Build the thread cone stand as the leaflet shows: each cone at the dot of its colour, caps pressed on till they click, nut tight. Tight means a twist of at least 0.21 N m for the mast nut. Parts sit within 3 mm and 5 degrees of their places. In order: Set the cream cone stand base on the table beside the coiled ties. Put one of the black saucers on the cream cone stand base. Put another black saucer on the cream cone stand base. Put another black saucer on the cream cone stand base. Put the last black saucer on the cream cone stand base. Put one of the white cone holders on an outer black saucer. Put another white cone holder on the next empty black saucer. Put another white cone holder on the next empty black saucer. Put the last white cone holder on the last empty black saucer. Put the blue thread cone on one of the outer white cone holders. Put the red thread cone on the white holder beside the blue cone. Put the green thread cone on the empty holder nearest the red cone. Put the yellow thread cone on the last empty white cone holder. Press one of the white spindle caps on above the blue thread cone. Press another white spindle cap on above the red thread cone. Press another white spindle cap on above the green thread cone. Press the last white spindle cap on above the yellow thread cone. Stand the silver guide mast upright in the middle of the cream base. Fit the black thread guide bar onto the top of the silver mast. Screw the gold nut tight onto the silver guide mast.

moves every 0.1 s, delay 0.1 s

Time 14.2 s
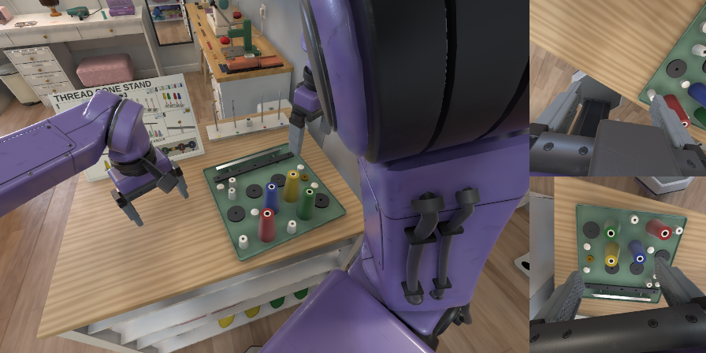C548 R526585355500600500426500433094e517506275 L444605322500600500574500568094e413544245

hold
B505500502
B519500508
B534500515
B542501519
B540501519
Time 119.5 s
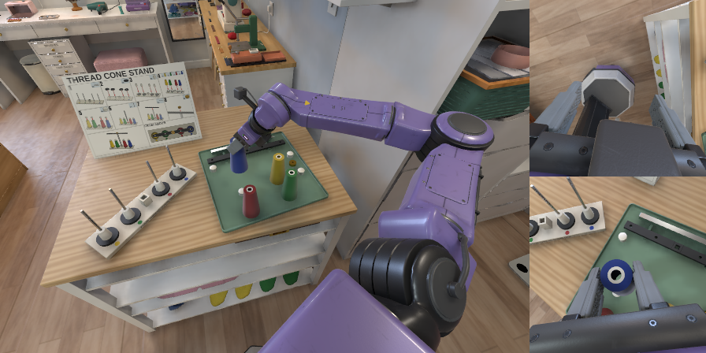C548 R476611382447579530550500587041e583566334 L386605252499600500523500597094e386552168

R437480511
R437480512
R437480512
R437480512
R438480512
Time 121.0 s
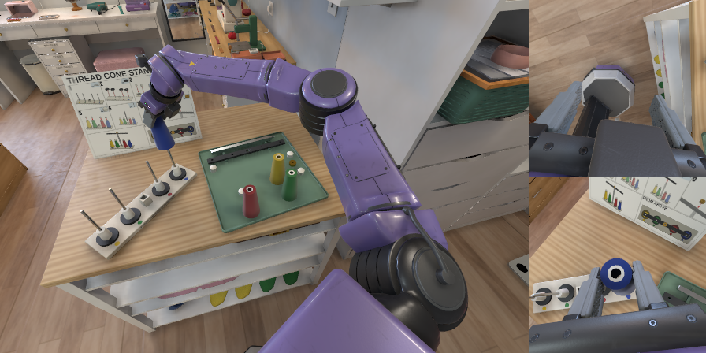C548 R421598393447579530549500587040e527554342 L386605252500600500523500597094e386552168

hold
hold
hold
R501499500
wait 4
R501511499
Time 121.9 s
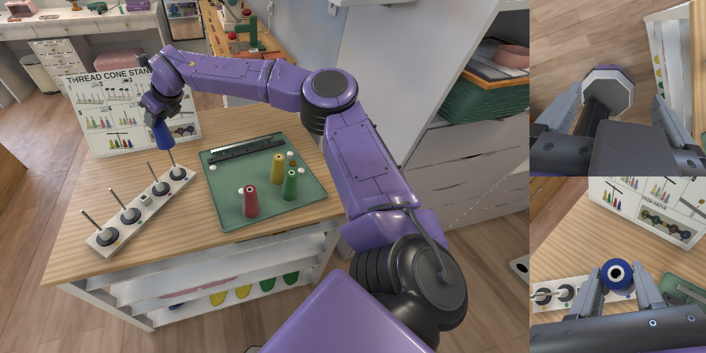C548 R421598393447579530549500587040e527554342 L386605252500600500523500597094e386552168

R501524499
R501537499
R500543499
R501545499
R501544499
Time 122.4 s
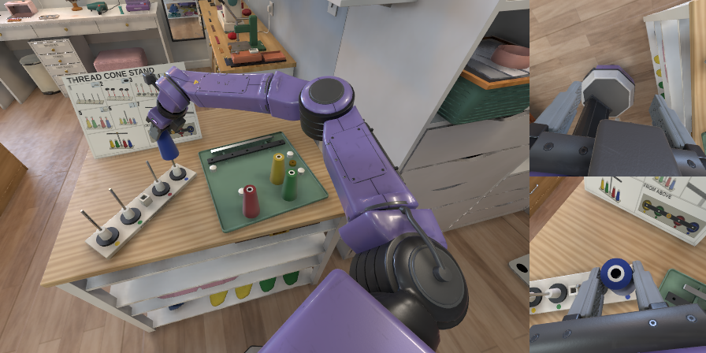C548 R421610393447579530550500587040e528558344 L386605252500600500523500597094e386552168

R501535499
R501525499
R501518500
R501517500
R501520500
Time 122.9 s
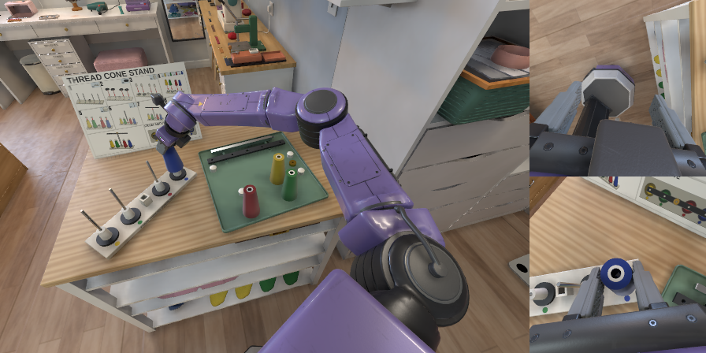C548 R421623393446578531549500587040e527563345 L386605252500600500523500597094e386552168

R500527501
R499530501
R499533502
R497527503
hold
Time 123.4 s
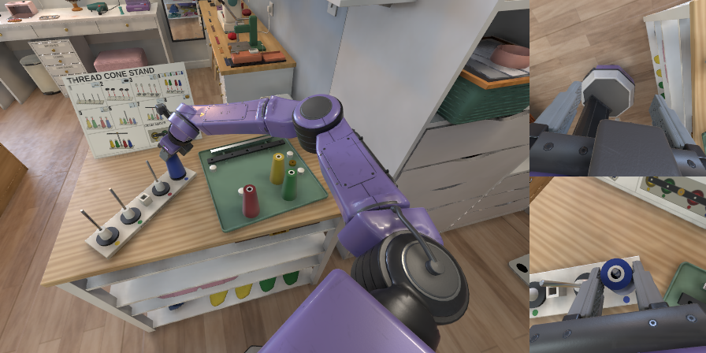C548 R421631392446579530549500587040e527567344 L386605252500600500523500597094e387552167

hold
hold
hold
hold
hold
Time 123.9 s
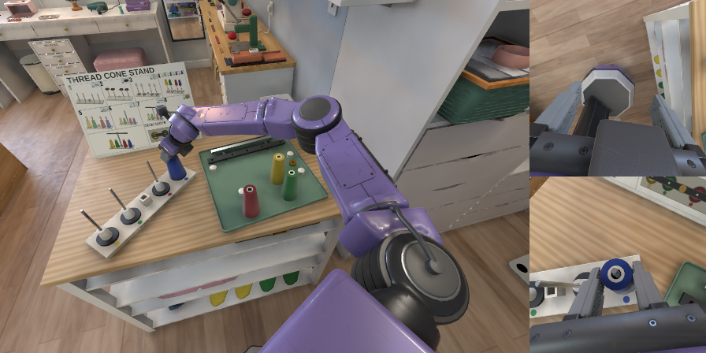C548 R421631392447579530549500587040e526567345 L386605252500600500523500597094e387552168

R501500499500500500510
R500500499500500500509
R500500500
hold
R504494498
R511484493
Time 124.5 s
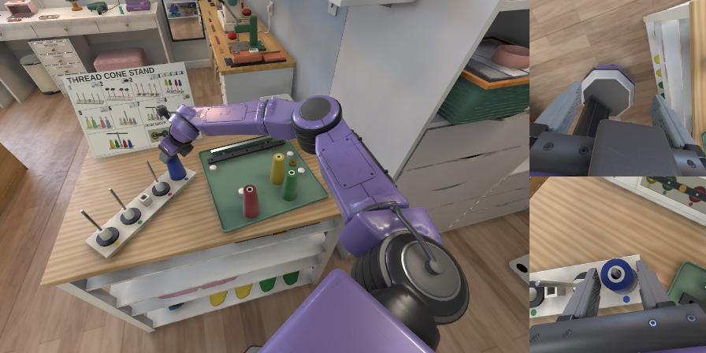C548 R421631392447579530549500587049e526567345 L386605252500600500523500597094e386552168

R524479487500498500500
R538481480500495500500
R549488474500492500503
R554494470500490500500
R556499469500489500500
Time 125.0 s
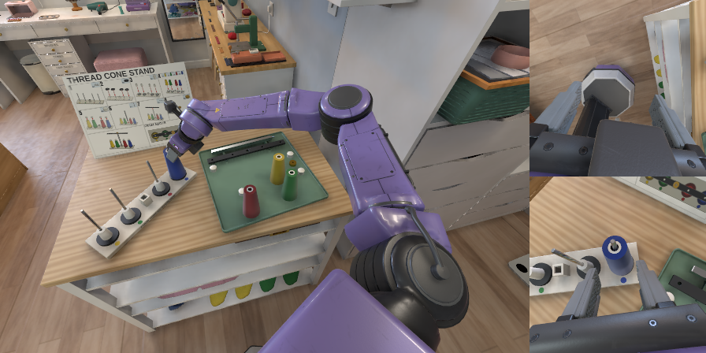C548 R433624386445579528545500589052e541562346 L386605252500600500523500597094e386552168

R556502468499489500500
R556502468499488499504
R556502468499488499500
R556502468499488499500
R556502468499488500500
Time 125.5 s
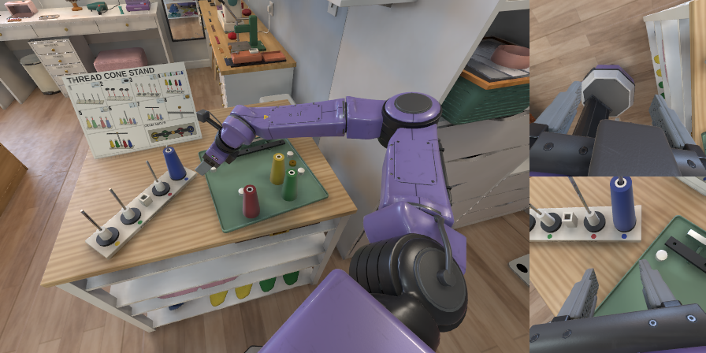C548 R457624373441579519530499595056e569564341 L386605252500600500523500597094e386552168

R556502468499488500503
R556502468499488500500
R550502471499490499500
R538502478500492499500
R524501486500494499500
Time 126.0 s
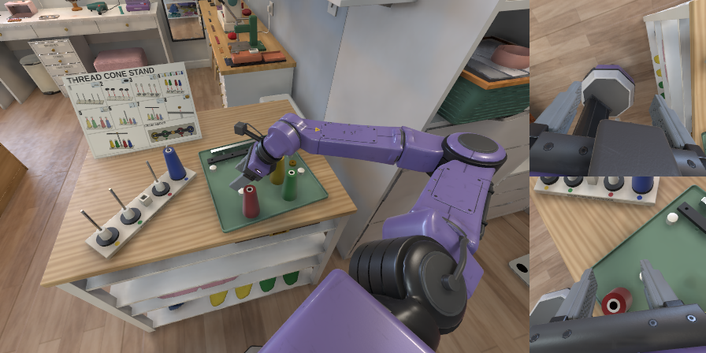C548 R482624359439578509514500599059e594577326 L386605252500600500523500597094e386552168

R513501492
R506501496
hold
hold
hold
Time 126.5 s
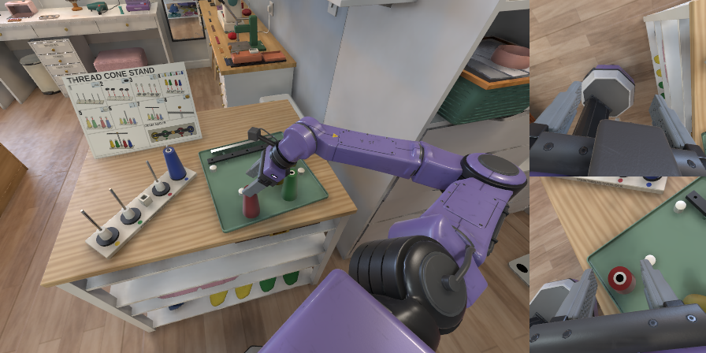C548 R488625355439579505508500600059e599581320 L386605252500600500523500597094e386552168

R500508500
R499515500
R499522500
R500525500
R500523500
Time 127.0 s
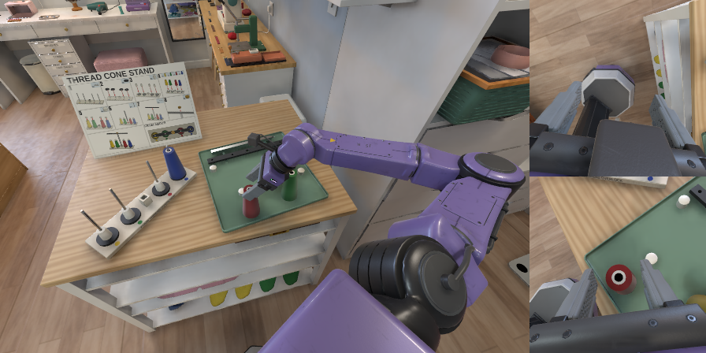C548 R488630356439579505508500600059e599581320 L386605252500600500523500597094e386552168

R501518500
R500511500
hold
hold
hold
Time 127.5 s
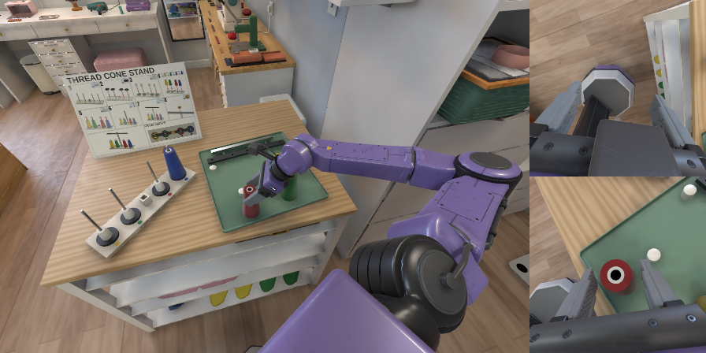C548 R488636356439579505508500600059e598580321 L386605252500600500523500597094e386552168

R500500500500500500460
R500500500500500500460
R500500500500500500460
R500500500500500500490
R500498500500500500490
R500486500500500500490
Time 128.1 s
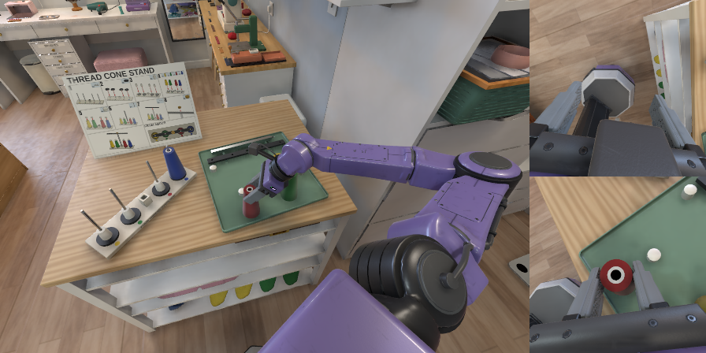C548 R488636356439579505508500600041e598580321 L386605252500600500523500597094e386552168

R499472500
R494457502500501500500
R486449503500502500500
R472450507500504500500
R459458510500506500500
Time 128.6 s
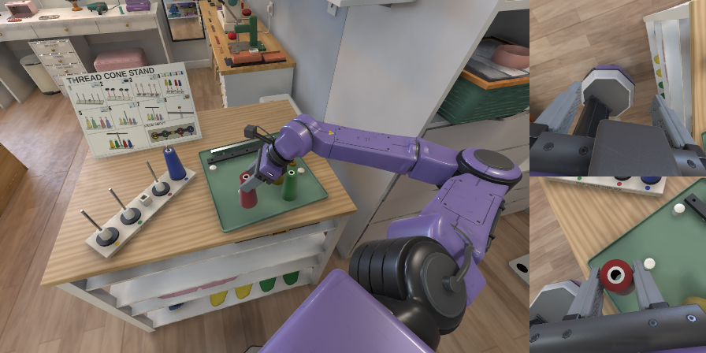C548 R485621356439579506510500599041e597580322 L386605252500600500523500597094e386552168

R449469513500508500500
R444476514500509501500
R441480515501510501500e449467531
R441481515501510501500
R440483515500510501500
